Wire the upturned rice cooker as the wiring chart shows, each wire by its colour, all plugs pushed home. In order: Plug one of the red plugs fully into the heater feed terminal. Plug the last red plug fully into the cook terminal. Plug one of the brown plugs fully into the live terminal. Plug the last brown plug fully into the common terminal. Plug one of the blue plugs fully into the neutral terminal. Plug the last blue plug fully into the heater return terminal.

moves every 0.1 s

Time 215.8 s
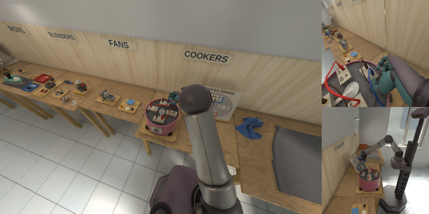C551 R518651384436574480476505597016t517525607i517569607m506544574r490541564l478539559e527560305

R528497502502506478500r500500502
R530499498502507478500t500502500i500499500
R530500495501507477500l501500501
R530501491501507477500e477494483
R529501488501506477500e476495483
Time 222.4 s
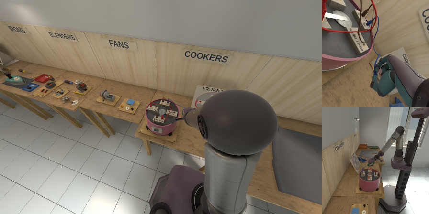C551 R548656351527596505496496600001t518534606i520556608m506545563r490542556l478541551e529535270

R461454515499499519500e478496467
R459456515499499520500e484498475
R459461515499499521500
R458466516498499521500
R457472517498500522500
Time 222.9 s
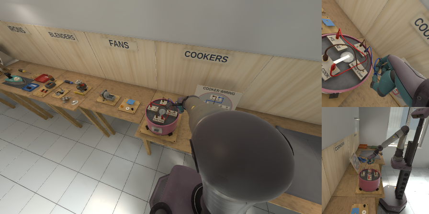C552 R529641357499600504494496600001t518534606i520556608m506545563r490542556l478541551e524535259

R456478517498499522500
R455485517499499523500
R456492517499499523500
R457500517499500523500t500507497i500491496r500501500e506506525
R458507516499500523500t500506497i500492496e505508530
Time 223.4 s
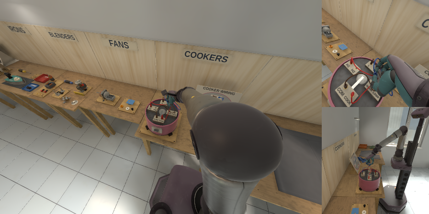C552 R509635364468595500494498600001t518534606i520556608m506545563r490542556l478541551e525536265

R461514515499500522500t501508496i501491495
R464519514499499522500t501510495i502489494
R469524512499499521500t501511494i502488493
R473528510499500520500t501513493i502487492
R480527507499500517500t502514492i503486491
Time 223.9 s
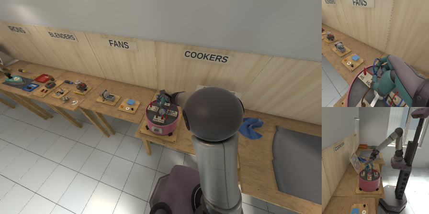C552 R492642370441581498494499600000t517535606i522555609m506545563r490543556l478541551e523542280

R487522504499500514500t502513494i500487492
R494514502500500509500t502508496i500491494m500501499l500501500
R498508500t502507496i502492495
R499503499500500502500t501508496
R500501499500500501500
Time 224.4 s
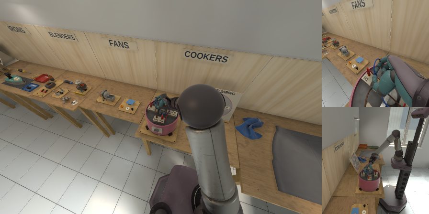C552 R488648371431573497494499600002t518534606i520555609m506546562r490543556l478542551e521547288

hold
hold
hold
R501503498500500499500
R501506498501500498500
R501508498
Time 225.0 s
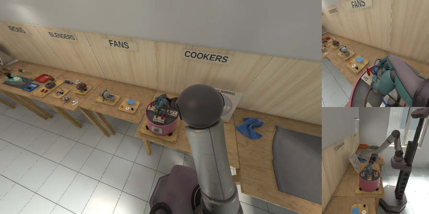C552 R488649372432573497494499600002t517534606i519556609m506546562r490543556l478542551e521548288

R500507499
R500505499
R500504499
R500503499i501491495
R500503499t501510495i501490494
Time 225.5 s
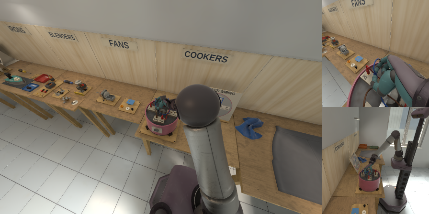C552 R488652372432573497494498600002t518534606i519556609m506546562r490543556l478542551e520549290

R500503499t501511494i501488493
Rt501513493i502487492
Rt501514493i502486491
Rt501516492i500486491
R501501499i501485490
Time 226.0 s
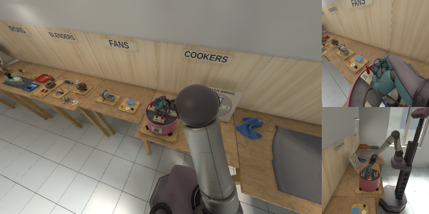C552 R488653371432573498495498600002t518534607i520555609m506546562r490543556l478542551e519550289

hold
hold
R501502498
R501503498
hold
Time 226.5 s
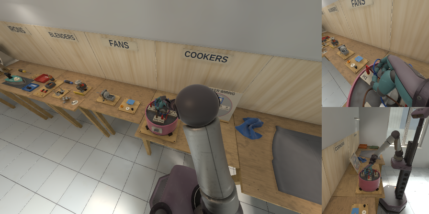C552 R488652372432573498494498600002t518534607i519555609m506546562r490543556l478542551e520549290

hold
R501504498t502519489i504483488m500499501
R501505497t503525484i505477482
R501506497t503526483i506476481
R501507496t503526482
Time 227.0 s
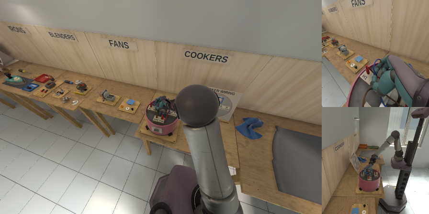C552 R488652372432573498494498600001t519534607i519555609m506545563r490543556l478542551e520549290

R501508495
hold
R501508495
R500506496
hold
hold
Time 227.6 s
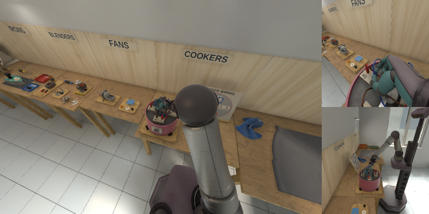C552 R488653372432573498494498600000t520535606i518556610m506545563r490543556l478542551e520550291

R500506496e495504501
R501507495
R501508495
R501510495
hold
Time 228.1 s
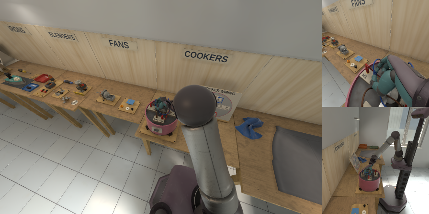C551 R491652372432573499495497600000t520535606i518556610m506545563r490543556l478542551e521549291

hold
hold
Ri506474479
hold
hold
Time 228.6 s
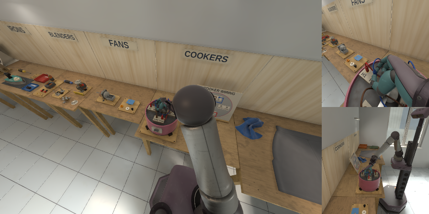C551 R491653372432573499495498600000t520535606i519556610m506545563r490543556l478542551e521549291

hold
R500502496
R500501497t501525483
R500501498t500519488i504481485m500500502r500499502l501499502
R500500498t498507496i501494494m500499507r500499504
Rt498498500i500504497m500500508r500498508l501497507
R501499499t497496501i499505498m500500506l500498504
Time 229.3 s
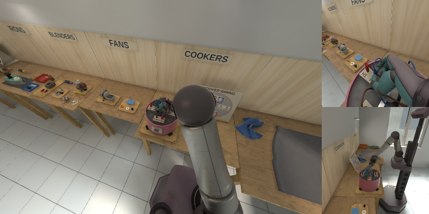C551 R491653372432573498495498600001t519535606i518559608m506544570r490541562l479540555e521549291

Rt498496501i500505499m500501504
Ri499504499r500500502l500500502
Ri500502500m500500502r500500502l501499502
R500499499i500500501l501499502
Ri500499501m500499501l500500502
Rm500499501
R500496499
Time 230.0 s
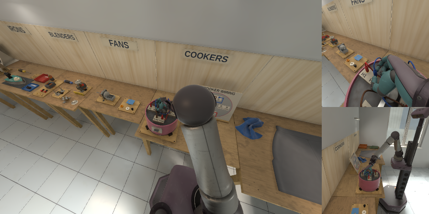C551 R491653372432573498495498600006t517532607i518562608m507544574r490540566l479539559e521549291

R499489499t500501500
R498487499
R499489499500500500500
hold
hold
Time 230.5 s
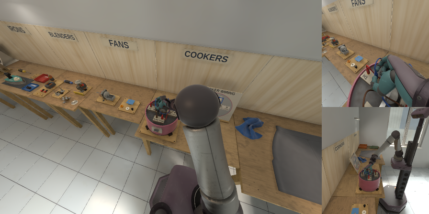C551 R490650372432574498495498600005t517533607i518562608m507543574r490540566l478539560e522547289

hold
R500499499t500504500i500495500
hold
Ri501495500
R500499499t500498499i500499499
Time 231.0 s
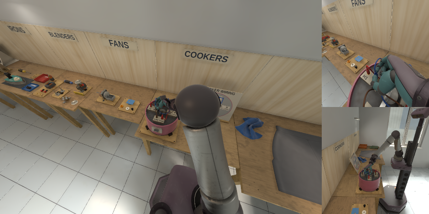C551 R490650372432574498495499600001t517535607i518558609m507543574r490540566l478539560e522547289

Rt501509494i502489493m500500499r500500499l501500498
Rt503519487i504481486m500500497r500500497
Rt504526482i506476481l501500497
Rt504526481i506476481m500500497r500500497
Rt504526481i506475481m500500497r500500497l501500497
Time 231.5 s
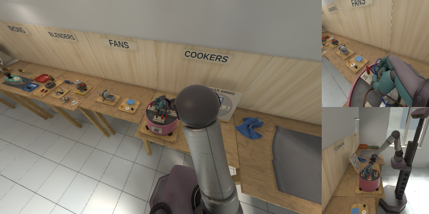C551 R490650372432574498495499600000t518535606i519557608m507543571r490540563l479539557e522547289

Rt504527480i506475480m500500497
Rm500500497r500500497l500500498
Rt504527479i506474479m500500497r500500497l500500498
R500500499
R500501498m500500497r500501497l500501498
R500502497
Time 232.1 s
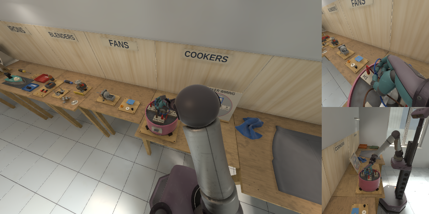C551 R490650372432574498495499600000t518536607i519557608m507543566r491540558l479539553e522547289

R500503497
R500504497t504527479i506473479m500501498r499501499l500501499
R500505497
R500506497
R501506498i506473478m500501499r500501499l500501499
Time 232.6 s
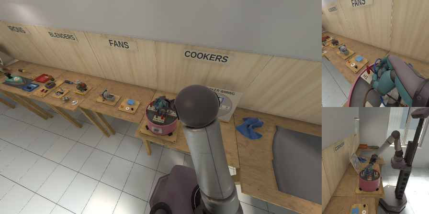C551 R490650372432573498495498600000t520538606i519558609m507544563r490542557l478541552e522548290

hold
hold
R502505496
R502506495
R503507495
R503508495
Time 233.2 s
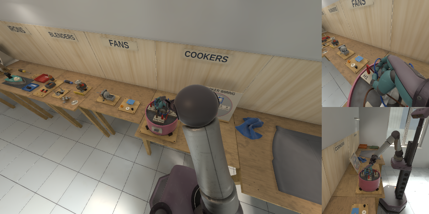C551 R490651372432573499495498600000t520538606i519558608m507545562r490542556l478542551e522548290

R503509495
hold
hold
hold
R503508494
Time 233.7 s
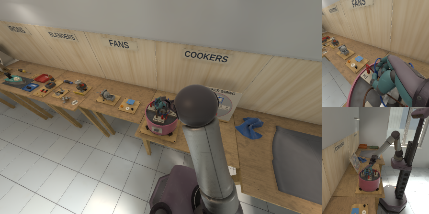C551 R490651372432573499495497600000t521539605i519559609m507545562r490542556l478542551e522548290

R503509493
R503510492
R503510492
R503510493t500523483r500501500
Rt501520486i505478484
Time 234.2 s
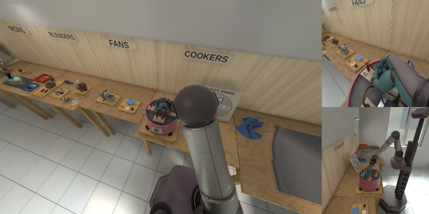C552 R489654369432573498494498600000t521543603i520552605m507546561r490543556l478542551e521550290

Ri505478484
Rt501521485i505478483
Rt501522484i505478482
Ri505478481
R501505497498500498500t501522483
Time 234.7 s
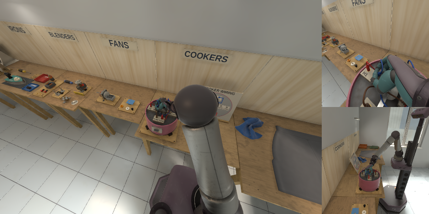C552 R489654369432573498494498600000t521543604i520551606m507546561r490543556l478542551e521550290

R500505497497500495500
R499505498496500491500i505477481
R498504499496500486500t501523483
R498503499495500483500t501523482e490495488
R498502499494500481500i506477480
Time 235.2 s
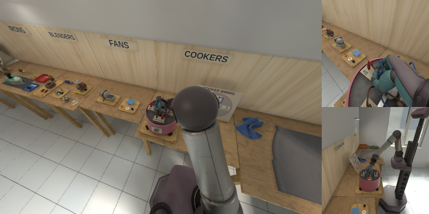C552 R488655369444583493494504600000t521543605i520550607m507546561r490543556l478542551e519548286

R498502500494500481500t502524481i506477479
R498502501495500481500
R499502501496501483500
R499501500496501486500
R500501500497501490500
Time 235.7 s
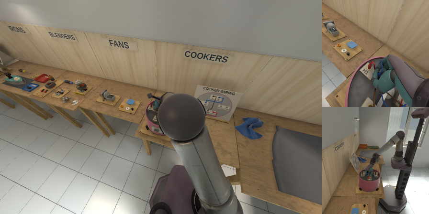C552 R487657369465593488497512599000t521543605i519550607m507546561r490543556l478542551e509549280

R501501499498500494500
hold
R503501499500500498500
hold
hold
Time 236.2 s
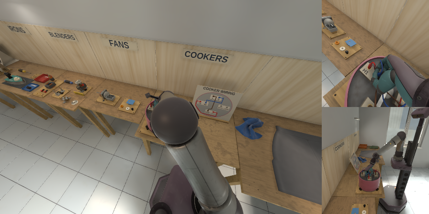C552 R487657369469594487498513599000t521543605i519550607m507546561r490543556l478542551e506550279

hold
R502502499
R502503499
R502504500
R502505500
R502505500
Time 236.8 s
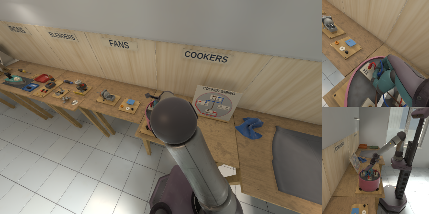C552 R487657369469594488498512599000t521543605i519550607m507546561r490543556l478542551e506551279

hold
hold
hold
hold
hold
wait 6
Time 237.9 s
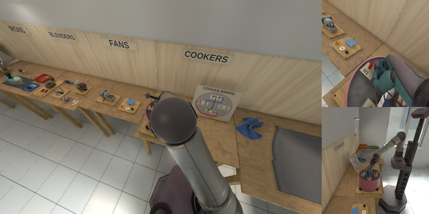C552 R487657370469594488498512599000t521543605i519550607m507546561r490543556l478542551e505551280

hold
hold
R503502499
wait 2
R502500499t501521484i505479482m500500502l500500501
R502499499t499510493i503491492m500498504r499500503
R502497499500500501500t497495501i499506499m500497508r500498505l501498505
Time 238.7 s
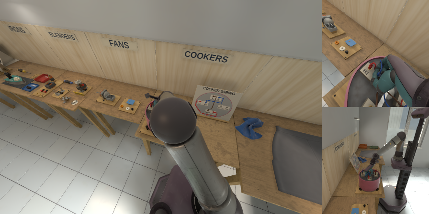C552 R486657369469594487498513599000t521543605i519551607m507545563r490543557l478542552e505551279

R502496499500500503500t496489503i498511501m500498511r500497508l501497507
R504496499501501507500i498512501m500500510r500498507
R505496499502501512500t496491501i498510501m500501508l500499504
R505496499503501517500i499507500
R505494500504501521500t499497499m500500501r500500501
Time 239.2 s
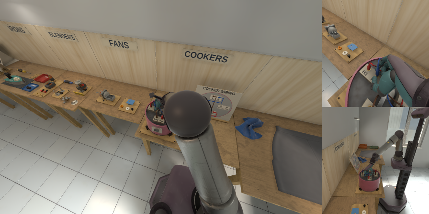C552 R487655370456589489496510599009t517531607i518565608m507544576r490541565l478539559e514548283

R505495500504502523500i500502500m500500499
R505494501505502524500i500500501
R505495501505502524500t501501500i501497500
R505496500505502522500t501502500i500496500
R505497500504502518500
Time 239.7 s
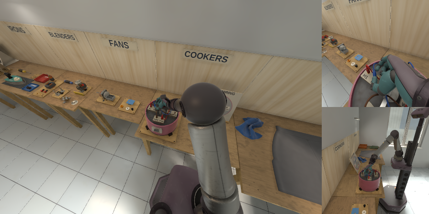C552 R488652371429571495496503600007t517531606i518563608m507544575r490540566l478539559e524548290

R504498500503501514500i500498500
R503498500502501509500
R501499499501500505500
hold
hold
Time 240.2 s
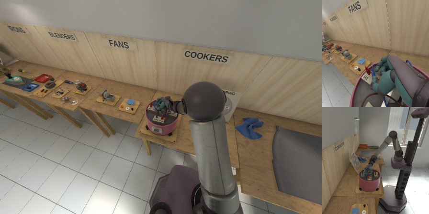C552 R488652371422563497497501600006t518532606i518562608m507544575r490540566l478539559e526550294

hold
hold
R501498499502505495500
R501498499503510490500
R500498497503514486500
R500498497502515484500
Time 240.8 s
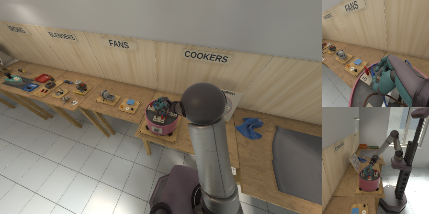C552 R488652372428569505505498600006t518532606i518562608m507544575r490540566l478539559e523548289

R501498497499515483500
R501498497497515483500
R501498497494515484500
R500498497492514485500
R500498498489513486500
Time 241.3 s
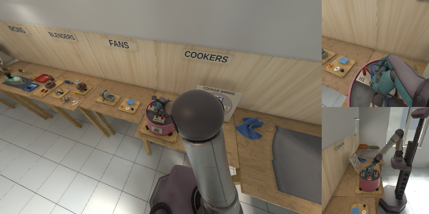C552 R490652372448584515526499597006t518532606i518562608m507544575r490540566l478539559e517544279

R500498498488511486500
R501498499486510487500
R501498499484508488500
R501497499482506490500t500500501
R501498499481505491500
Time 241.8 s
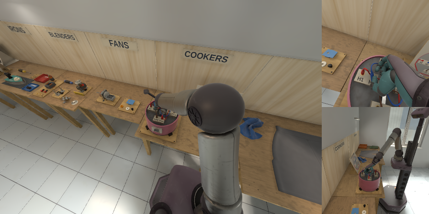C552 R490652371466594502540512591006t518532606i518562608m507544575r490540566l478539559e528542283

R501498498486503494500
hold
R500499498497500499500t500500499
hold
R501499499
